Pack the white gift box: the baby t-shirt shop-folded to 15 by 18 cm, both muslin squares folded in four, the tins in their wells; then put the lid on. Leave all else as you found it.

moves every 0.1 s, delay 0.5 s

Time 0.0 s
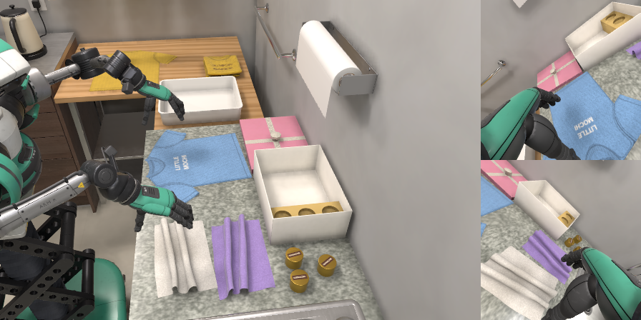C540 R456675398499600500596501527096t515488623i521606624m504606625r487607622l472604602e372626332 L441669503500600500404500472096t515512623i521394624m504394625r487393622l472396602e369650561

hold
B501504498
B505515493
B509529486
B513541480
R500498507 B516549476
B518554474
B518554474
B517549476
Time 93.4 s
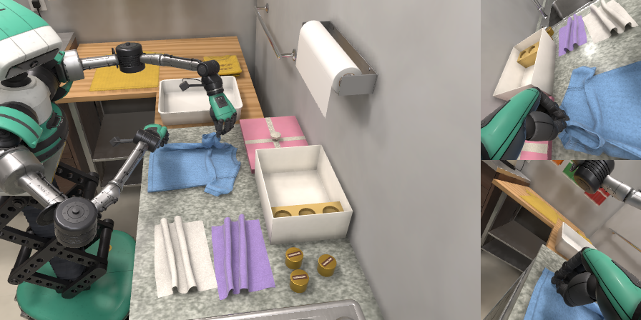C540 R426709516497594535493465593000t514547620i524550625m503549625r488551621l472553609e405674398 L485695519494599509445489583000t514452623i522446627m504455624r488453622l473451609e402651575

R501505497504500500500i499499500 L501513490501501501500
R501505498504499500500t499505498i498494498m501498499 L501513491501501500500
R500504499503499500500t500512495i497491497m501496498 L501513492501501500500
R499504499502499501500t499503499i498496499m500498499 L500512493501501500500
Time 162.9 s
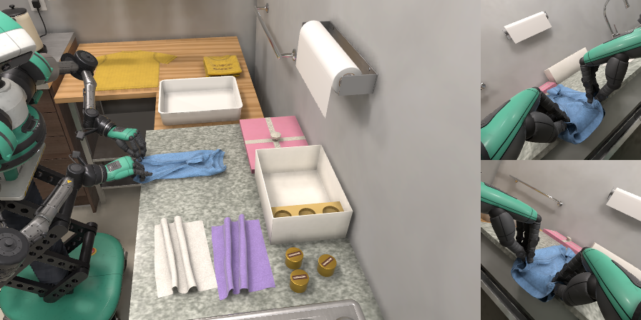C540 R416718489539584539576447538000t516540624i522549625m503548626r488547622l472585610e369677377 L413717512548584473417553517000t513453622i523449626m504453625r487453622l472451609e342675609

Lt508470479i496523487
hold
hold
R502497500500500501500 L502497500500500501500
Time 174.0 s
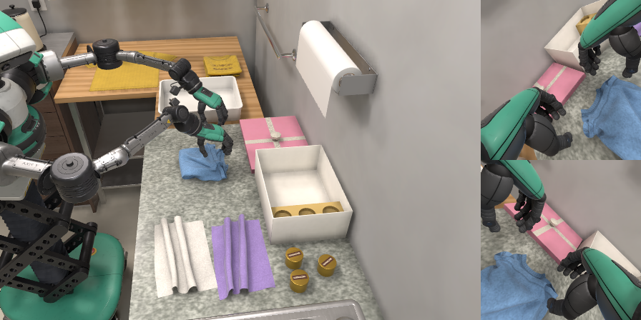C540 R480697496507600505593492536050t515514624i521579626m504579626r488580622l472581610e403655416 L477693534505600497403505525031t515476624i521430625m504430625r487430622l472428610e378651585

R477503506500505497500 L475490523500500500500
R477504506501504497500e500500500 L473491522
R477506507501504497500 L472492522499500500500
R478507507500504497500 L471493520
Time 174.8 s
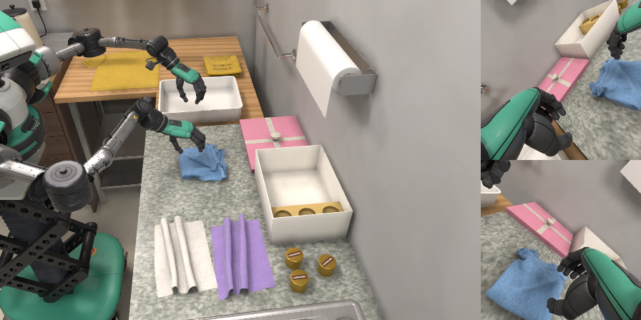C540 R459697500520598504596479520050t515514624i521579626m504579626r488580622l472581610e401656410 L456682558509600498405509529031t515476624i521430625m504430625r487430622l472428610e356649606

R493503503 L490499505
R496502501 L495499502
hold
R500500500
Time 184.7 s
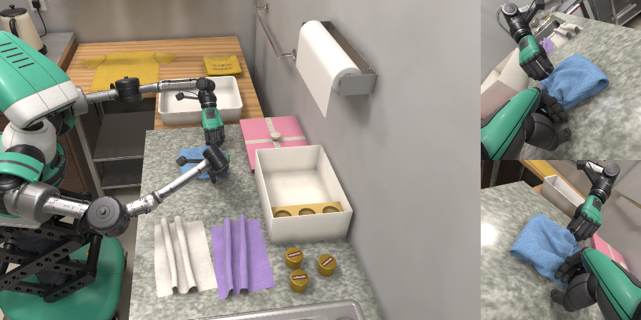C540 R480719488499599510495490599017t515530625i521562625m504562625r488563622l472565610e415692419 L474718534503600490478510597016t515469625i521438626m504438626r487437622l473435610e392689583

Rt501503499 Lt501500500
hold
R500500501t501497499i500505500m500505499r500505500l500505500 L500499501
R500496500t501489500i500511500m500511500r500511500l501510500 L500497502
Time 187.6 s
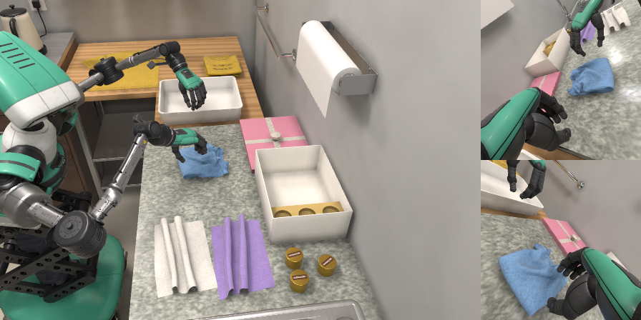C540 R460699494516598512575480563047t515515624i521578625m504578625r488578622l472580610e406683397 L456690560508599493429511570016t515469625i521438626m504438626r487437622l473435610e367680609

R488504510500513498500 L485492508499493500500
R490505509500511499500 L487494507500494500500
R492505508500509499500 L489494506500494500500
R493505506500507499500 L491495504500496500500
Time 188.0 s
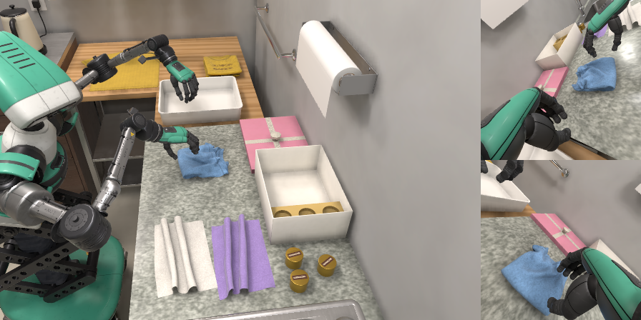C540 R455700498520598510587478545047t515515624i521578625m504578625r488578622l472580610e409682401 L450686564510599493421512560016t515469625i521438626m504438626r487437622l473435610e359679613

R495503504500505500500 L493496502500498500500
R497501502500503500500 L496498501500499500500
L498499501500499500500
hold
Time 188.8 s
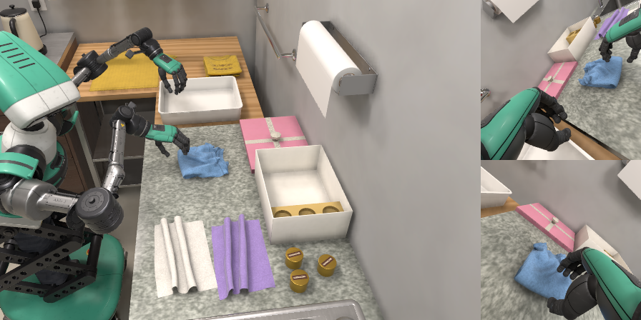C540 R447704504526597504595474516047t515515624i521578625m504578625r488578622l472580610e414680413 L440680569512599494412514546016t515469625i521438626m504438626r487437622l473435610e348678616

R505511503500498500500
R506514504e500504499
R507515504500499500500e500504500
R506515503500499500500e500506500
R504516502e500508499 L500500500
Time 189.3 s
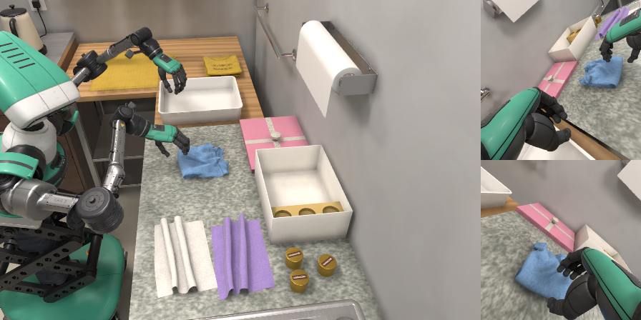C540 R448704504526597504595474517047t515515624i521578625m504578625r488578622l472580610e414680413 L439680569512599494412514545016t515469625i521438626m504438626r487437622l473435610e348678616

R504516502e501507500
R503514502
R502510501
hold
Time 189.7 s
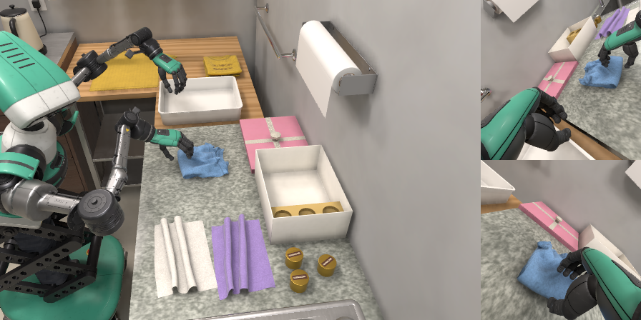C540 R451710506525597505595474519047t515515624i521578625m504578625r488578622l472580610e414682413 L440680569512599494412514545016t515469625i521438626m504438626r487437622l473435610e348678616

hold
hold
hold
R501501500t500505500i500495500m500495500r500495500l500497500
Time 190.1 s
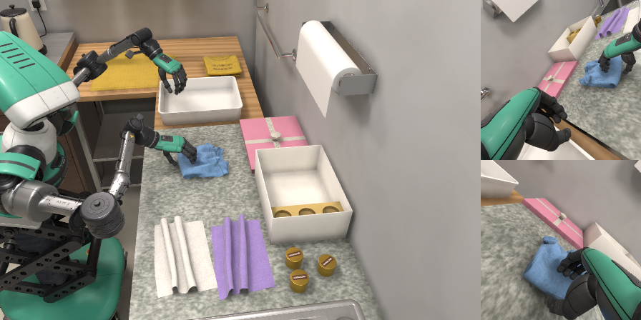C540 R452717507525597505595474519047t515515624i521578625m504578625r488578622l472580610e414685414 L440680569512599494412514545016t515469625i521438626m504438626r487437622l473435610e348678616

hold
R502502500m500495500r500495500
R502501500t500504500i500495500m500495500r500494500l500497500
Rm500495500r500494500
R502501500t500503500i500496500m500495500r500494500l500497500
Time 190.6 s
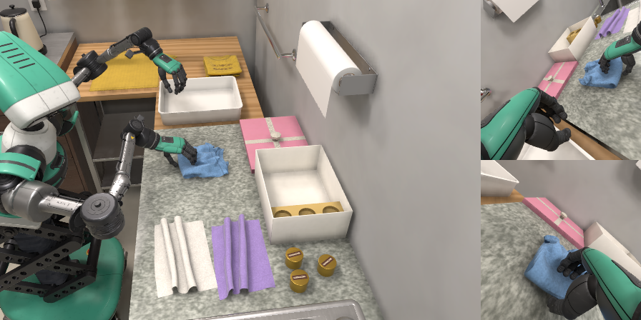C540 R452718507525597505595474519046t515516624i521578625m504578625r488578622l472580610e414686414 L440680569512599494412514545016t515469625i521438626m504438626r487437622l473435610e348678616

R502500500500500501500t500503500i500495500m500495500r500494500l500497500
Rt500504500m500494500r500494500l500496500
R501500501i500495500m500494500r500494500l500496500
R501500501t500504500i500495500m500494500r500494500l500496500
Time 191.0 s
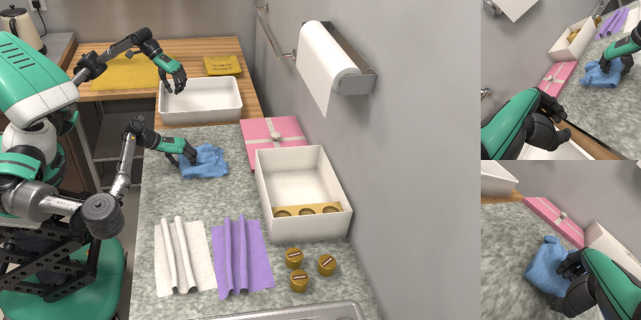C540 R453718507525597505595474519037t515520624i521572625m504572625r488572622l472577610e414686414 L440680569512599494412514545016t515469625i521438626m504438626r487437622l473435610e348678616

R501500500t500504500i500495500m500494499r500494500l501495500
R501500500t500504500i500495500m500494499r500494500l501494500
R502500500t500504500i500495500m500494500r500494499l500494499
Rt500504500i500495500m500495500r500494499l500494499
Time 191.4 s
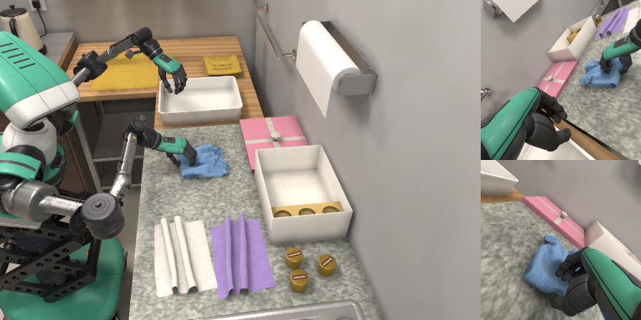C540 R454718507524597505595475519027t515524624i521567625m504566626r488565622l472573610e414686414 L440680569512599494412514545016t515469625i521438626m504438626r487437622l473435610e348678616

R501501500t500505500i500494500m500495500r500494500l500494500
R501501500t500505500i500494500m500494500r500495500
R501500501500500501500t500505500i500494500m500495500r500495500l500495500
R501500501t500506500i500493499m500494500l500494500
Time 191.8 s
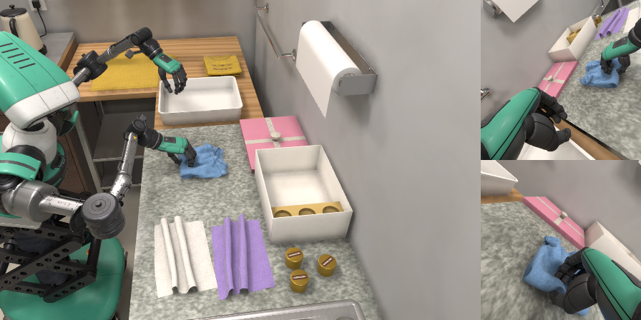C540 R454718507525597505595475519017t515528624i521561625m504559625r488558622l473567610e414686414 L440680569512599494412514545016t515469625i521438626m504438626r487437622l473435610e348678616

Rt500507499i500492498m500495499
Rt500508499l500495500
Rt501509497i499494498l500494500
Rt502518494i498491496m501495497
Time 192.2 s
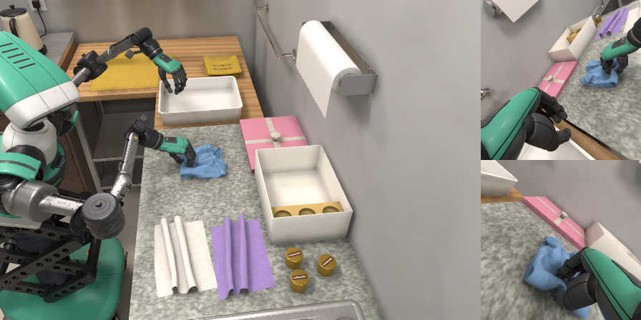C540 R455718507525597505595475519008t515532624i521556626m504554625r488551622l472560609e414686414 L440680569512599494412514545016t515469625i521438626m504438626r487437622l473435610e348678616

Rt502526490i498486494m501492496
Rt503526490
hold
hold
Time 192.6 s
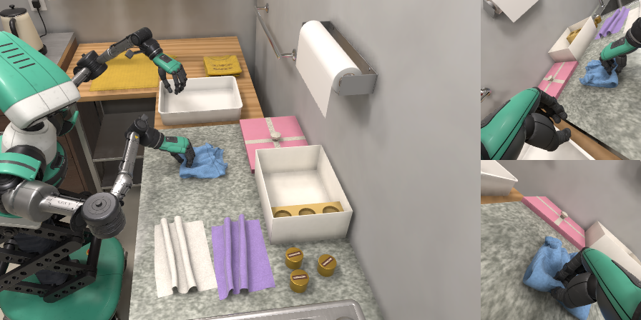C540 R455718507524597505595476520002t515533625i522551626m504549626r488548622l472554609e414686415 L440680569512599494412514545016t515469625i521438626m504438626r487437622l473435610e348678616

hold
R501498499
R502494499500500501500
R503489499
R504484500499500501500
R505480499499500502500
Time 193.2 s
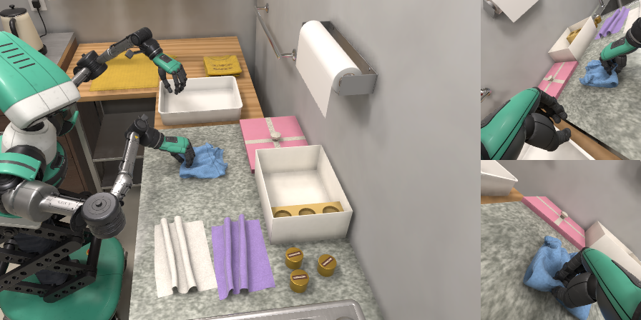C540 R455718507524597505595476520000t515535625i522551626m504549626r488548622l472549609e414686415 L440680569512599494412514545016t515469625i521438626m504438626r487437622l473435610e348678616

R506478499500501503500
R507476498500501503500e500486504
R508474497499501503500
R510473497499501503500
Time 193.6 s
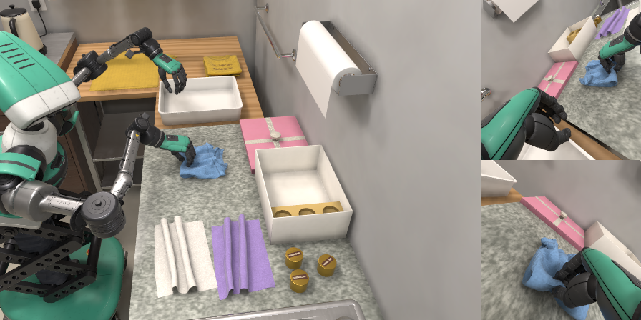C540 R456716507523597505595477519000t515536625i522551626m504550626r488547622l472549609e414685415 L440680569512599494412514545016t515469625i521438626m504438626r487437622l473435610e348678616

R511475498499501504500
R513475498500501503500
R514476497500501503500
R514475496499501503500
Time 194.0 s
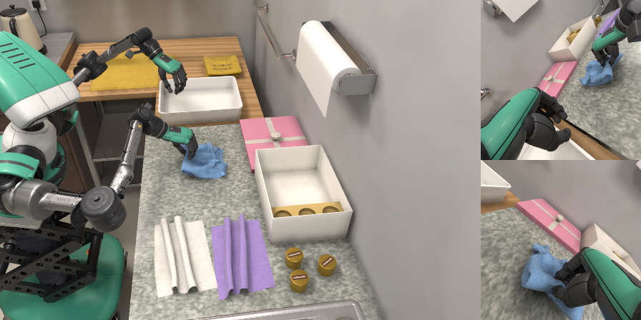C540 R458708507519598504596480519000t515536625i522551626m504549626r488547622l472549609e415681416 L440680569512599494412514545016t515469625i521438626m504438626r487437622l473435610e348678616

R512476495499501503500
R509476494500502503500
R507477492500502503500e498486505
R504477490499501503500e497484503
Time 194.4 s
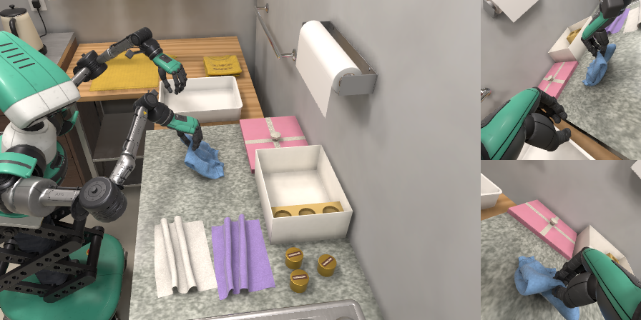C540 R463696505514599502597486517000t515536625i522551626m504549626r488547622l472549609e415676419 L440680569512599494412514545016t515469625i521438626m504438626r487437622l473435610e348678616

R502477488499501503500
R502479487500501503500
R502480486500500503500
R502483486499500502500
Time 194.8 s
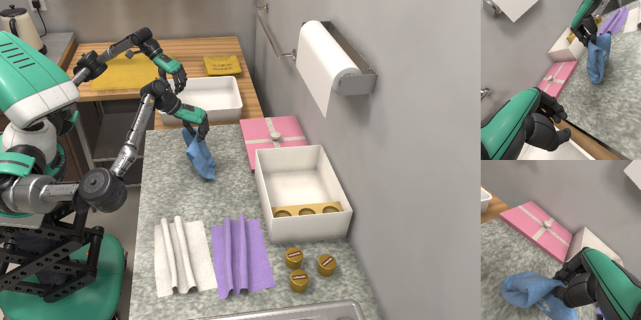C540 R468686504509600501598491516000t515536625i522550626m504549626r488547622l472549609e415671423 L440680569512599494412514545016t515469625i521438626m504438626r487437622l473435610e348678616

R502485488499501501500
R501490491500501501500
R501494494500500501500
R501496497
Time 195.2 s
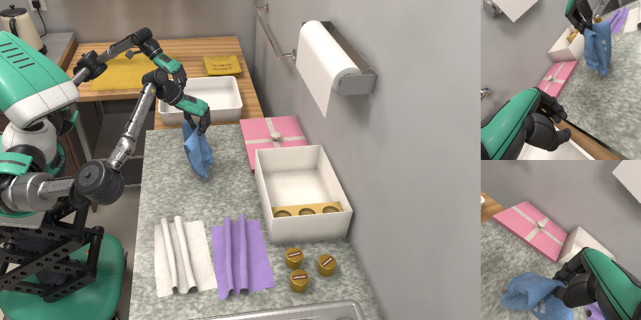C540 R470675498504600500599496514000t515536625i522550626m504549626r488547622l472549609e414665424 L440680569512599494412514545016t515469625i521438626m504438626r487437622l473435610e348678616

R500498499
hold
hold
hold
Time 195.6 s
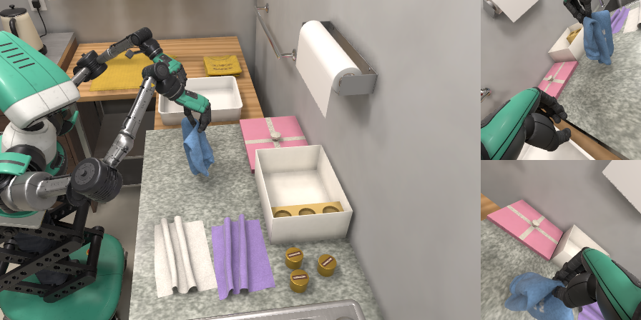C540 R470669493501600500599499513000t515536625i522550626m504549626r488547622l472549609e413663423 L440680569512599494412514545016t515469625i521438626m504438626r487437622l473435610e348678616

hold
hold
hold
hold
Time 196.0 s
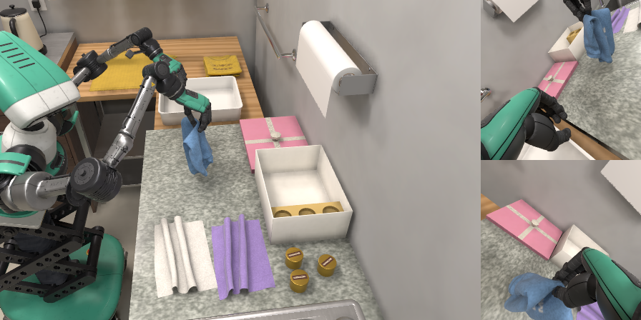C540 R471669492500600500599500514000t515536625i522550626m504549626r488547622l472549609e413663423 L440680569512599494412514545016t515469625i521438626m504438626r487437622l473435610e348678616

hold
hold
hold
hold
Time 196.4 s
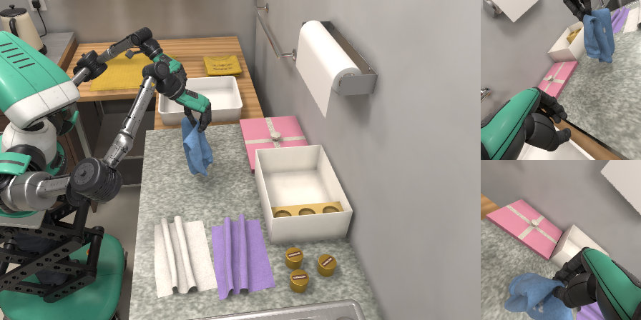C540 R471669492501600500599500514000t515536625i522550626m504549626r488547622l472549609e413663423 L440680569512599494412514545016t515469625i521438626m504438626r487437622l473435610e348678616

hold
hold
hold
hold
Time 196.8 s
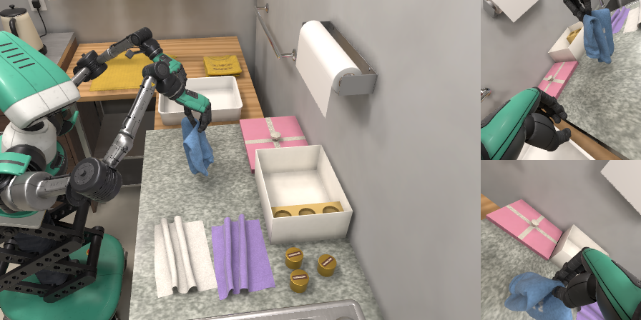C540 R471669492501600500599500514000t515536625i522550626m504549626r488547622l472549609e413663423 L440680569512599494412514545016t515469625i521438626m504438626r487437622l473435610e348678616

hold
hold
hold
hold
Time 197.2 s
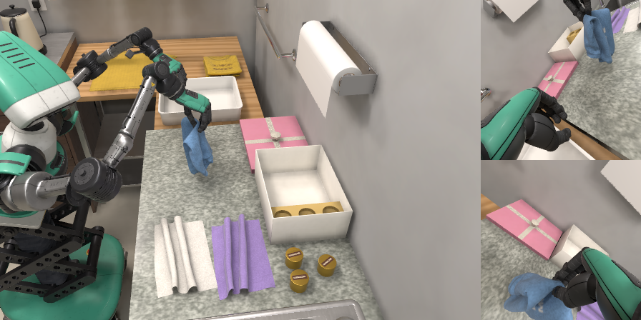C540 R471669492501600500599500514000t515536625i522550626m504549626r488547622l472549609e413663423 L440680569512599494412514545016t515469625i521438626m504438626r487437622l473435610e348678616

hold
hold
R493499496
R487499492
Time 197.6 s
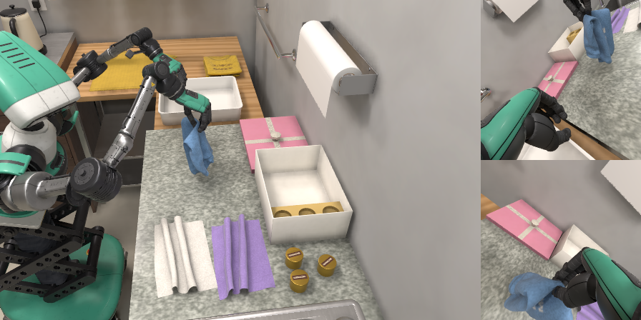C540 R471669492501600500599500514000t515536625i522550626m504549626r488547622l472549609e413663423 L440680569512599494412514545016t515469625i521438626m504438626r487437622l473435610e348678616

R483499489
R482500488
R483500488500500501500
R486500491
R491499495
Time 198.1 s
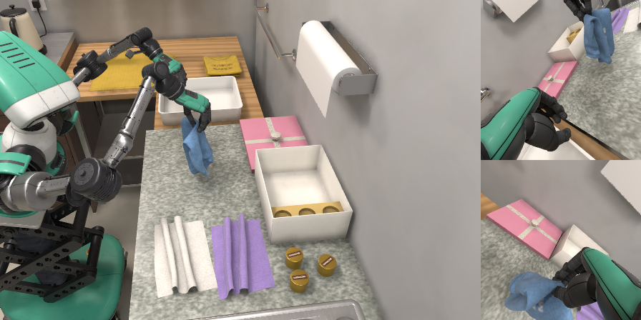C540 R470669492501600500599500514000t515536625i522550626m504549626r488547622l472549609e412663422 L440680569512599494412514545016t515469625i521438626m504438626r487437622l473435610e348678616

hold
hold
hold
R500500500
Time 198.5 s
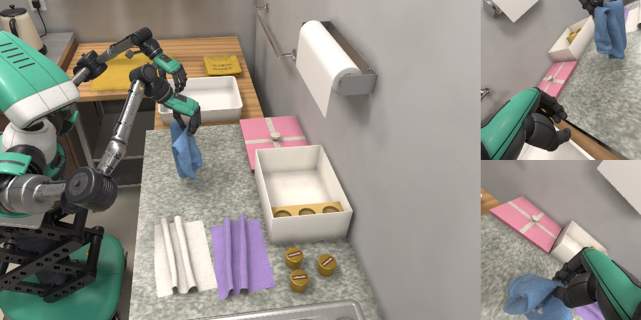C540 R462669487501600500599499514000t515536625i522550626m504549626r488547622l472549609e411664415 L440680569512599494412514545016t515469625i521438626m504438626r487437622l473435610e348678616

B505497500
B513491500
B520486500
B524484500
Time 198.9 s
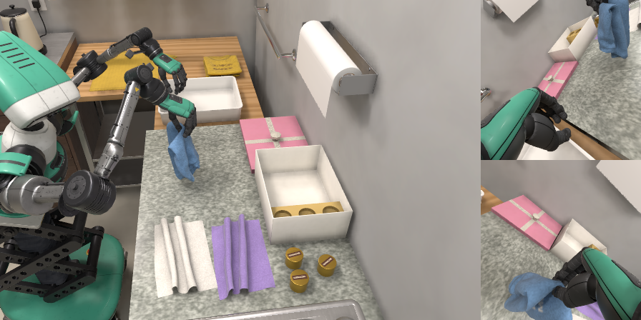C540 R460669486500600500599500514000t515536625i522550626m504549626r488547622l472549609e411665414 L440680569512599494412514545016t515469625i521438626m504438626r487437622l473435610e348678616

B524484500
B519487500
B511493500
hold
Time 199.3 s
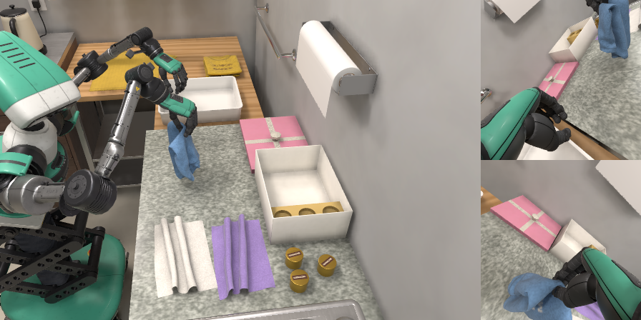C540 R462668485501600500599499514000t515536625i522550626m504549626r488547622l472549609e414665412 L441679569513599494412514545016t515469625i521438626m504438626r487437622l473435610e351678615

B501499500
B501499500
B503498500
B504497500
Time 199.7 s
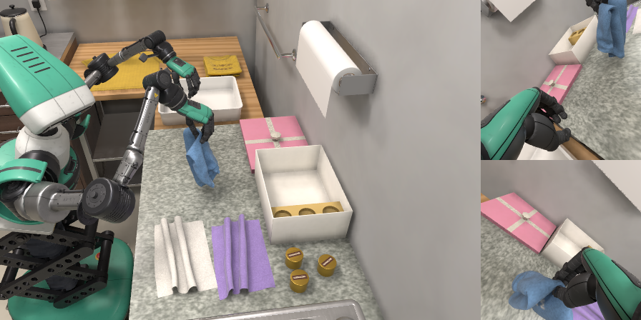C540 R474669479500600500599500514000t515536625i522550626m504549626r488547622l472549609e424665407 L454680562512599494412513545016t515469625i521438626m504438626r487437622l473435610e362678610

B504497500
B504497500
B505497500
B506496500
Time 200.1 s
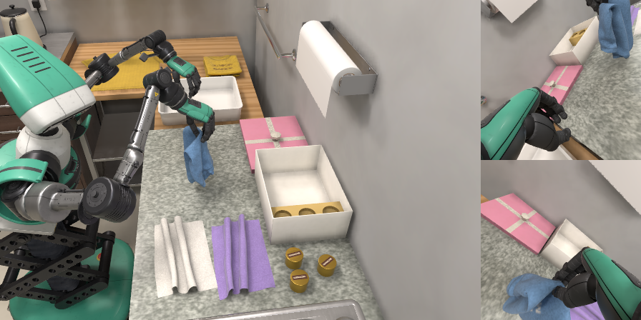C540 R474668479500600500599500514000t515536625i522550626m504549626r488547622l472549609e425665407 L454680563513599494412514545016t515469625i521438626m504438626r487437622l473435610e363678609

B507495500
B508495500
B508495500
B508495500
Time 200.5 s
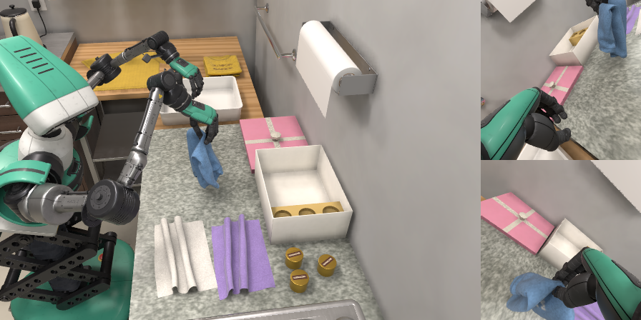C540 R477669478500600500599500514000t515536625i522550626m504549626r488547622l472549609e427665406 L456680561512599494412514545016t515469625i521438626m504438626r487437622l473435610e365678608

B508494500
B509494500
B509494500
B509494500
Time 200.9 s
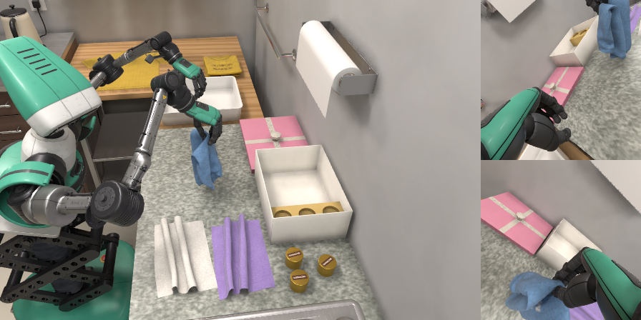C540 R480669476500600500599500514000t515536625i522550626m504549626r488547622l472549609e430665404 L459680560512599494412514545016t515469625i521438626m504438626r487437622l473435610e368678607

B509494500
B509494500
B508494500
B508495500
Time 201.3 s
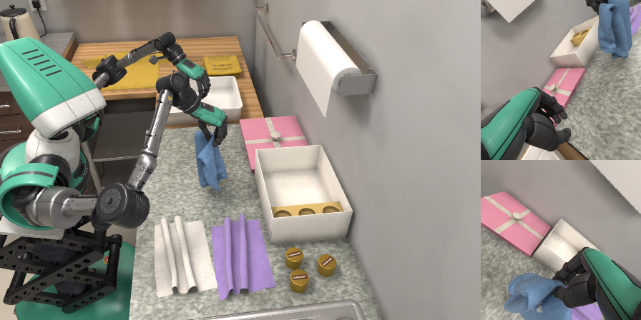C540 R484669474500600500599500514000t515536625i522550626m504549626r488547622l472549609e434665402 L463680558512599494412514545016t515469625i521438626m504438626r487437622l473435610e372678605

B508495500
B507495500
B507495500
B506496500
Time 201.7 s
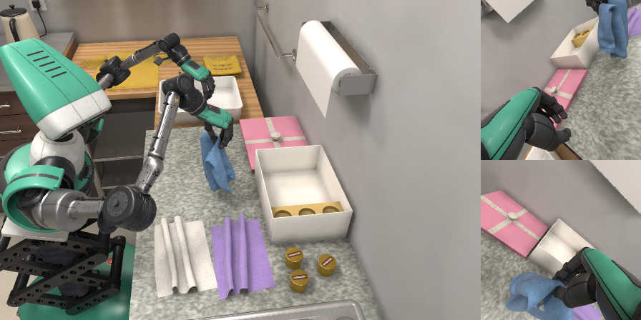C540 R488669472500600500599500514000t515536625i522550626m504549626r488547622l472549609e439665400 L467680556512599494412514545016t515469625i521438626m504438626r487437622l473435610e376678603

B505496500
B505497500
B505498500
B503498500
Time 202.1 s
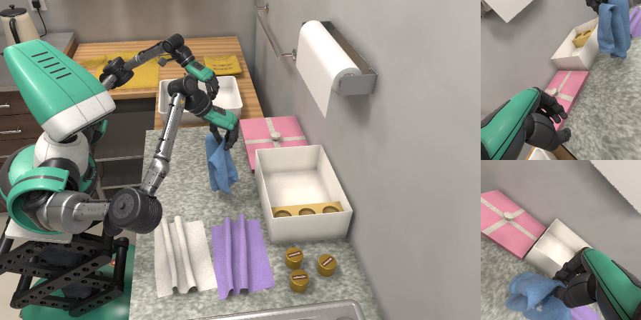C540 R492669470500600500599500514000t515536625i522550626m504549626r488547622l472549609e442665398 L471680554512599494412514545016t515469625i521438626m504438626r487437622l473435610e380678601

B502498500
B502499500
hold
L500500500
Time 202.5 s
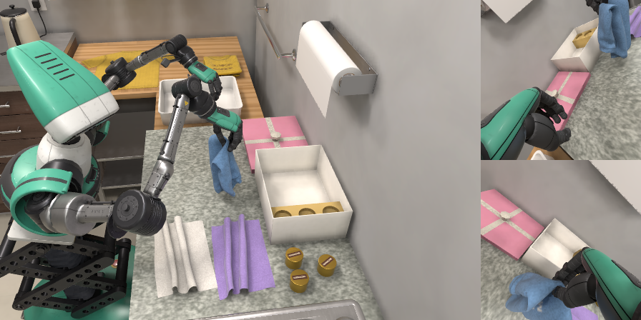C540 R494669469500600500599500514000t515536625i522550626m504549626r488547622l472549609e445665397 L474680553512599494412514545016t515469625i521438626m504438626r487437622l473435610e382678599

B500499500
B501499500
hold
B502499500
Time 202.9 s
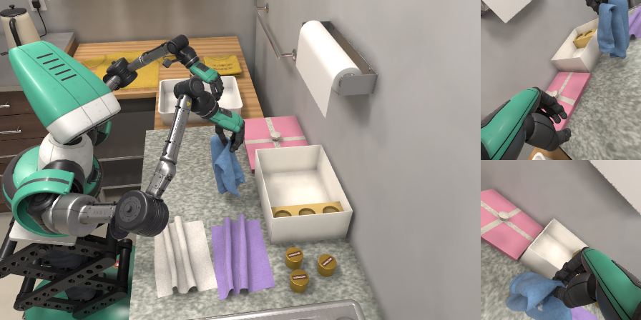C540 R495669468500600500599500514000t515536625i522550626m504549626r488547622l472549609e446665396 L475680552512599494412514545016t515469625i521438626m504438626r487437622l473435610e384678599

B503498500
B503498500
B503498500
B503498500
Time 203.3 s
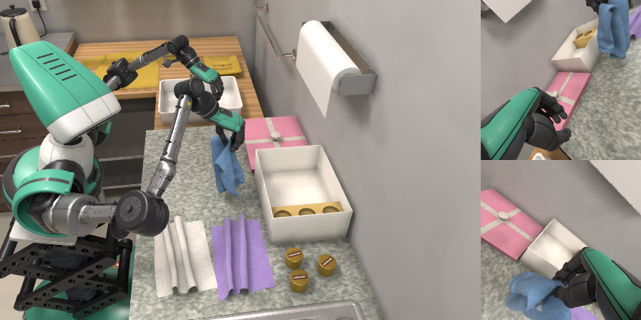C540 R496669468500600500599500514000t515536625i522550626m504549626r488547622l472549609e446665396 L475680552512599494412514545016t515469625i521438626m504438626r487437622l473435610e384678599

B503498500
B504497500
B504497500
B504497500
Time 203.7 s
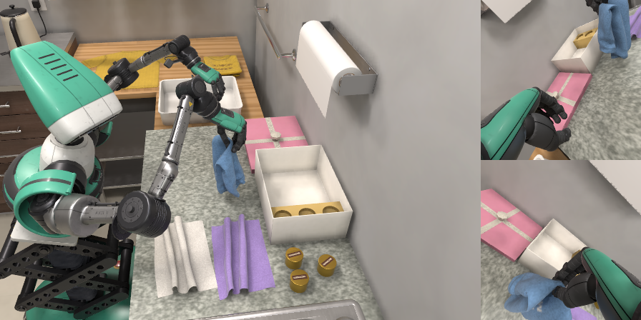C540 R497669468500600500599500514000t515536625i522550626m504549626r488547622l472549609e448665396 L476680551512599494412514545016t515469625i521438626m504438626r487437622l473435610e385678598

B504497500
B505497500
B505497500
B496503499
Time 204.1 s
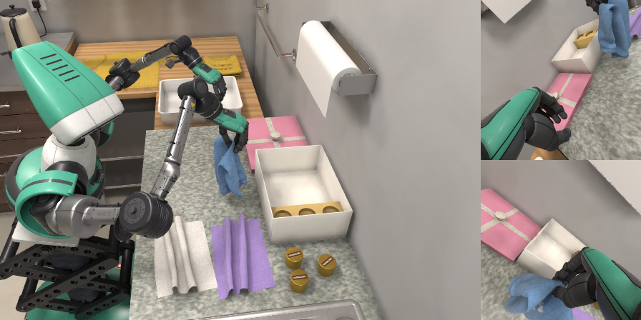C540 R498669467500600500599500514000t515536625i522550626m504549626r488547622l472549609e449665395 L478680551512599494412514545016t515469625i521438626m504438626r487437622l473435610e387678597

B491507498
B493505500
hold
hold
